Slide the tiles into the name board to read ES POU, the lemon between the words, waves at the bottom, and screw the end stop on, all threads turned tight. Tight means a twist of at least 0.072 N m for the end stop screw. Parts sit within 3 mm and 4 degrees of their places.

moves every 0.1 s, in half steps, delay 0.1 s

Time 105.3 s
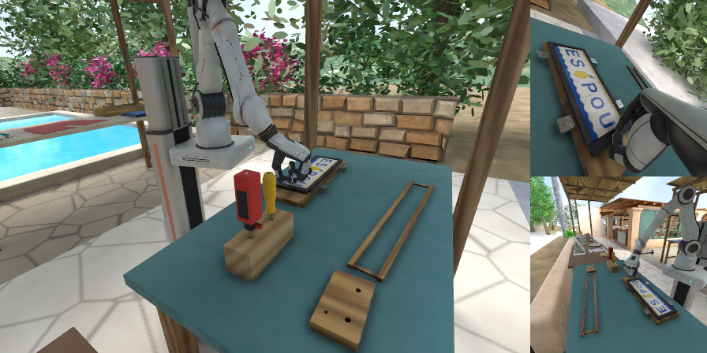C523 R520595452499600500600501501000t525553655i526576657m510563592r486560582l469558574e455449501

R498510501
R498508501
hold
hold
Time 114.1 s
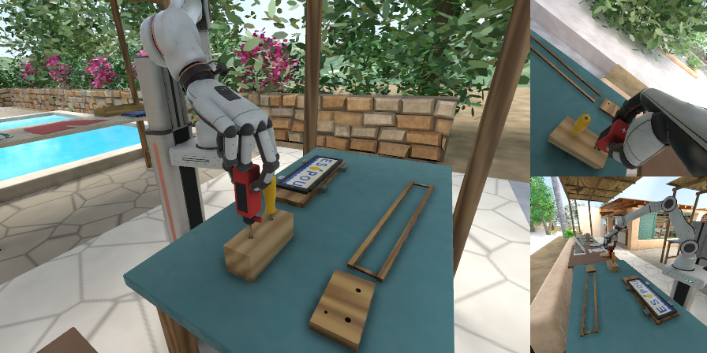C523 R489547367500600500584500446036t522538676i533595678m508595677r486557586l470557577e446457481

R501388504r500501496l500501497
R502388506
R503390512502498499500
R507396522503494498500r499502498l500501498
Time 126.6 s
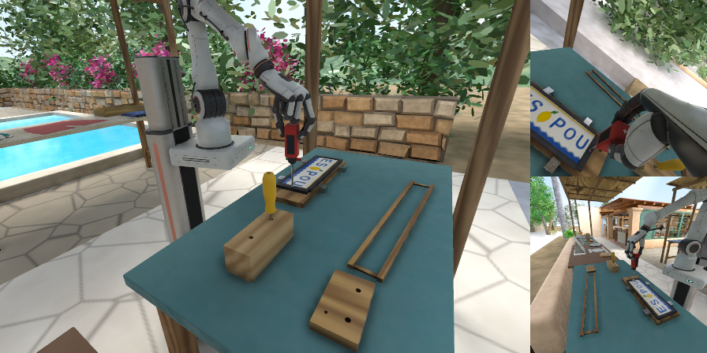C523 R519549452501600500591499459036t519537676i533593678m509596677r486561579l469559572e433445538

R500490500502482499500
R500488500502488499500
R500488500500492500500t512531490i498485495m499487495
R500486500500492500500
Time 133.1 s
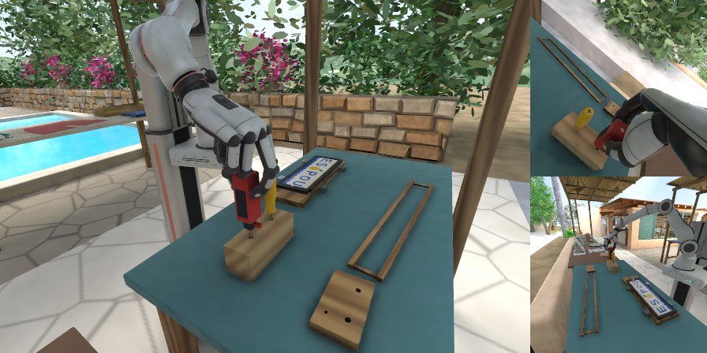C523 R488554366501600500591499458035t529538676i533596678m509593677r486561579l469559572e445462474

hold
hold
hold
R498494501t500529491
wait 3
R499498503t500515496i499492498m499494498
Rt501500500i500499500m500499500
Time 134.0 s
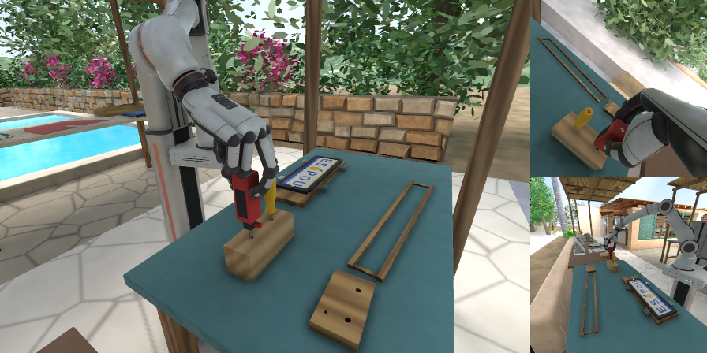C523 R488554366501600500591499458036t529538676i533596678m509593677r486561579l469559572e445462474

Rt500499500i500501500m500501500
Rt500499500i500502500m500502500
Rt500499500i500502500m500503500
Rt500498500i500503500m500503500
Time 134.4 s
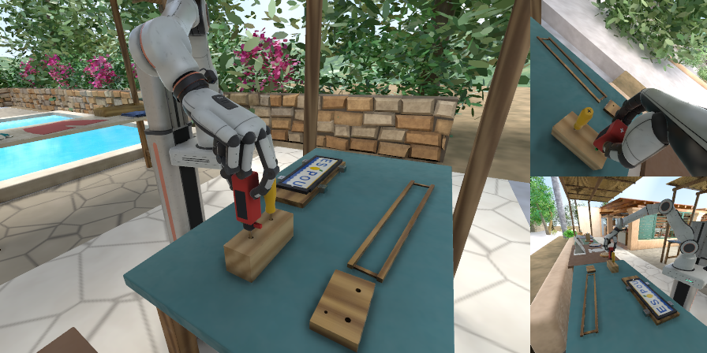C523 R488554366501600500591499458040t529535677i533598678m509595678r486561579l469559572e445462475

Rt497492500i500508500m500509500r500498505l501498504
Rt494488500i500512500m500513500l500498504
Rt494490500i500509500r500497510l501497508
Rt495494500r500499506l500499505
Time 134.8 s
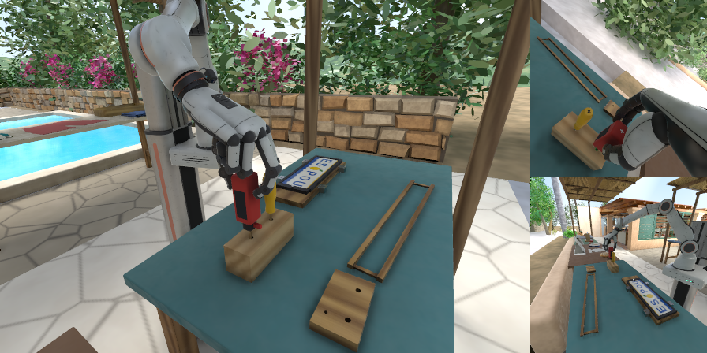C523 R488554366501600500591499458060t525526677i533608678m509606678r486559584l469557576e445462474

Rm500502500r500500505
Rr500500503l500500502
Rt499500500r500500503l501500502
Rl501500502
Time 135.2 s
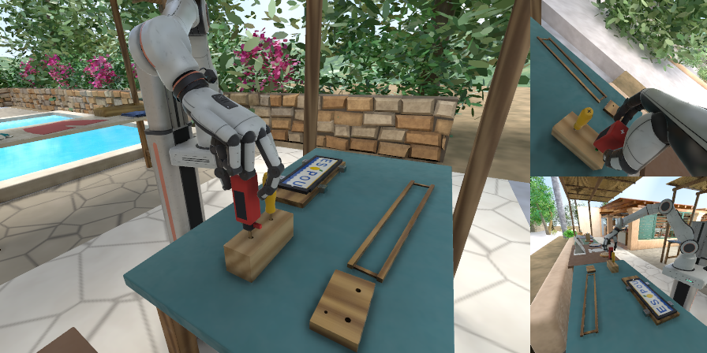C523 R488554366501600500591499458066t522522677i533610678m509610678r486558591l469556581e445462474

R499492503r500499502l501500502
R499478503l500500502
R499458503
R499438503r500500501l500499501
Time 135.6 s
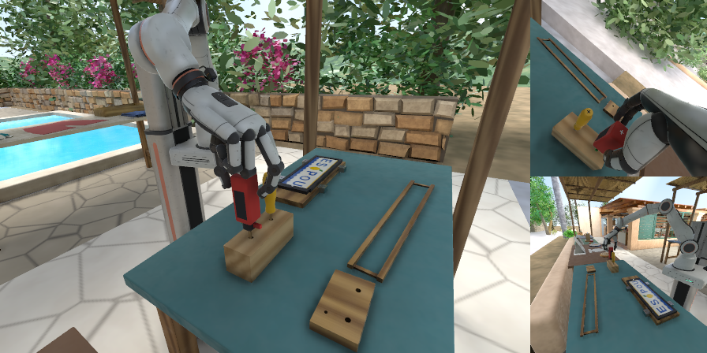C523 R488551366501600500591499458066t522523677i533610678m509610678r486557593l469556583e445461476

R499426503l501499501
R499420503
R499424503
R499432503
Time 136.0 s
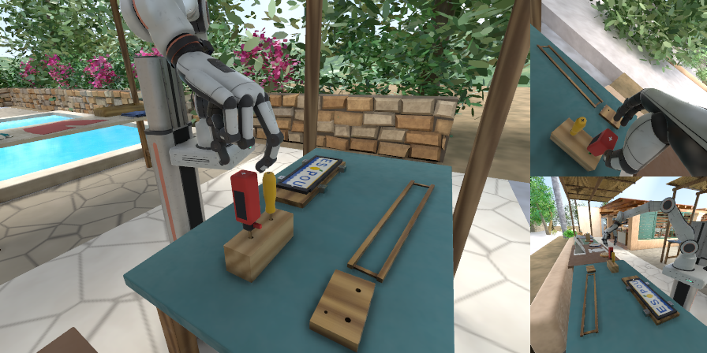C523 R488536366502600500591498458066t522523677i533610678m509610678r486557594l470555585e445459478

R501454502
R501480502
hold
R499500503
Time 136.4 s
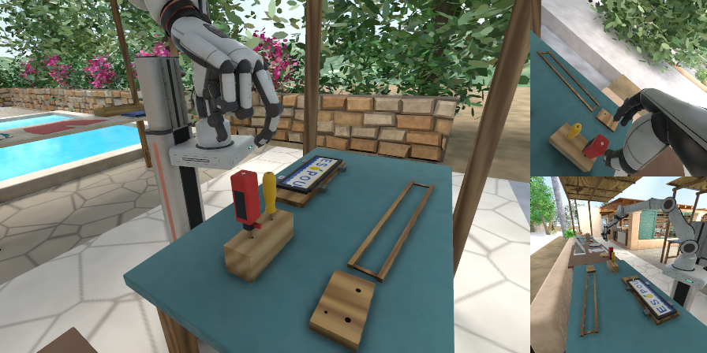C523 R488528366502600500591499458066t522523677i533610678m509610678r486557594l470555585e445459478

hold
hold
hold
hold
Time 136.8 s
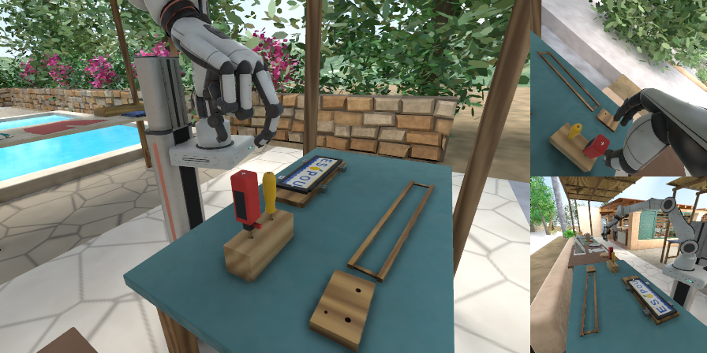C523 R488528366502600500591499458066t521523677i533610678m509610678r486557594l470555585e445459478

hold
hold
hold
hold
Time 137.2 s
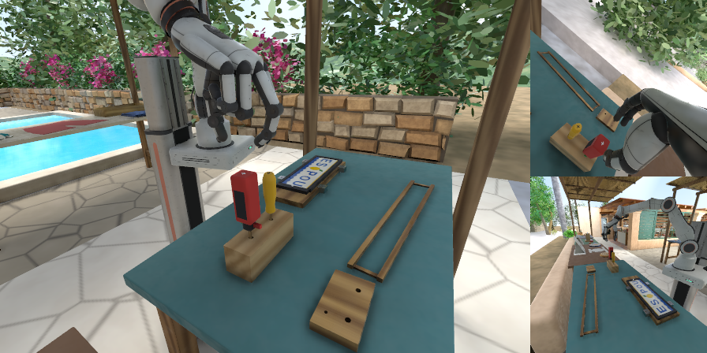C523 R488528366502600500591499458066t521523677i533610678m509610678r486557594l470555585e445459478

done
